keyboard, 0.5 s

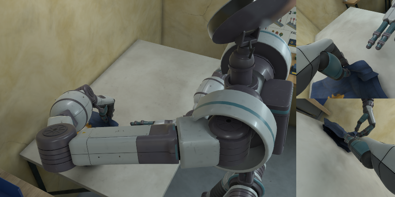R 16 1168 1025, -41 90 17, -90 -43 11, 35, tips 72 128 92, 38 177 119, 7 190 125. L -214 1059 1065, 0 100 1, -52 1 -85, 2, tips 21 -44 154, 29 -67 156, 6 -66 155. Base. Camera 1989, -1 66 75, 100 1 0

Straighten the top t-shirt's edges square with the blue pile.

R> x1 L> d13 f24 w11 x2
